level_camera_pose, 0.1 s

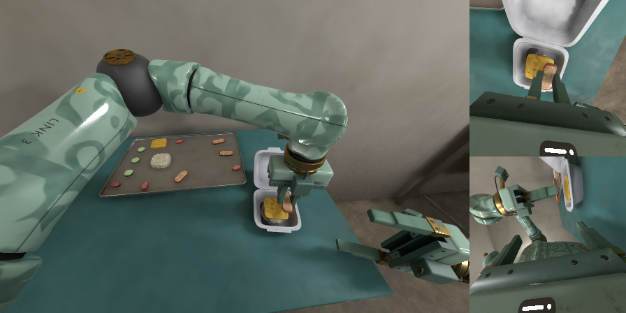R 229 299 124, -96 -1 27, -1 100 0, 110. L 126 328 217, 0 100 0, 100 0 -7, 20. Base. Head 17 41. Camera 400, 0 66 75, 100 0 0
R557575281404499527499600500110 L531582304500600500600500493020 B500500500 E500500

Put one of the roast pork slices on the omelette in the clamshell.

L531587304500600500600500493019 E499500
